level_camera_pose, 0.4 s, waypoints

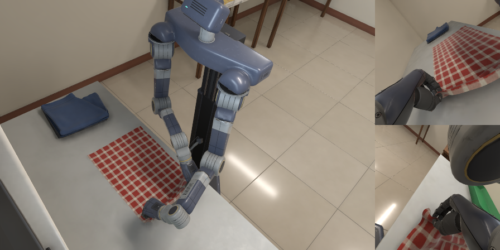R 143 1227 746, 0 100 0, 61 0 -79, 0, tips 15 42 123, 21 55 125, 4 53 124, -13 49 122, -28 52 109. L -26 1226 588, -6 99 11, 78 12 -61, 0, tips 15 -43 122, 21 -56 125, 4 -55 124, -13 -52 122, -28 -55 109. Base. Camera 1293, 7 74 67, 100 -10 0
R536807436500600500561500421000t500500500i500500500m500500500r500500500l500500500 L494806397494599511578512439000t500500500i500500500m500500500r500500500l500500500 B500500500

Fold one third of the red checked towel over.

R532800441501600499561498421000t501512495i499491496m501497499l500501500 L489800401490598515578517439000t501490496i500508497m500502499
